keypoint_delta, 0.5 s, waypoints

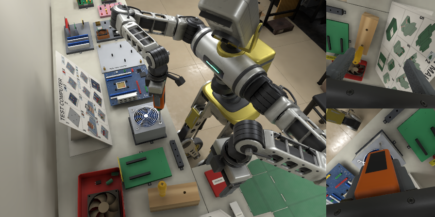R -21 732 605, 0 100 0, -19 0 -98, 42. L 149 664 260, -16 99 -4, 27 0 -96, 88. Base. Camera 996, 0 80 60, 100 1 0

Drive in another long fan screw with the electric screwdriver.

R500523500499499491503499510 L500500500 B500500500
